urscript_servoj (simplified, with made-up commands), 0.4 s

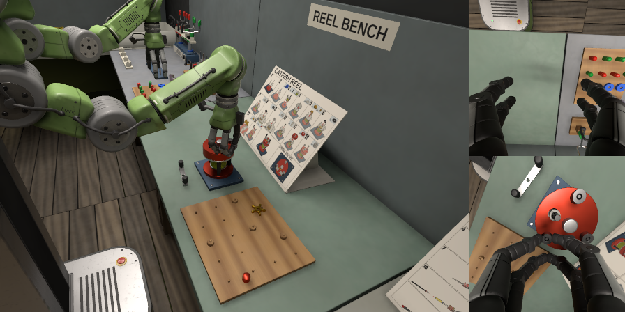R joints -8 1 42 71 119 149 90, 519 -137 127, 0 0 -100, 81 59 0, 11, tips 19 -13 145, 18 14 145, -18 5 145, -18 -5 145. L joints 29 -13 77 54 110 159 -9, 446 401 203, 0 0 -100, -1 100 0, 108, tips 18 62 147, 18 -62 146, -18 -62 147, -18 62 147. Torso joints 791. Base. Camera 229 -758 588, 38 73 -57, 90 -43 6
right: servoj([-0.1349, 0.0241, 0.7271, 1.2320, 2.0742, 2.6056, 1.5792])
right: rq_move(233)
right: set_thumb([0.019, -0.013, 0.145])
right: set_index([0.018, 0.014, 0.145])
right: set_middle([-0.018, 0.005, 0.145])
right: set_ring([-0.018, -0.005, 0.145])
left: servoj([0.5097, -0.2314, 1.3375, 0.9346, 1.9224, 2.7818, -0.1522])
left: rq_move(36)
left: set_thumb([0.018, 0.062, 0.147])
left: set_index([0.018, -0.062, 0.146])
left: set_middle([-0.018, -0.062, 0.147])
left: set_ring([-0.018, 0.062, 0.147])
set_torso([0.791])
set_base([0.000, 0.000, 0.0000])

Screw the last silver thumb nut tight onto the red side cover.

right: servoj([-0.1297, 0.0327, 0.6825, 1.2860, 2.0283, 2.6587, 1.8341])
right: rq_move(255)
right: set_thumb([0.019, 0.011, 0.132])
right: set_index([0.018, -0.022, 0.124])
right: set_middle([-0.018, -0.029, 0.121])
right: set_ring([-0.018, 0.029, 0.121])
left: set_thumb([0.019, 0.063, 0.146])
left: set_index([0.018, -0.062, 0.147])
set_base([0.000, 0.000, 0.0002])
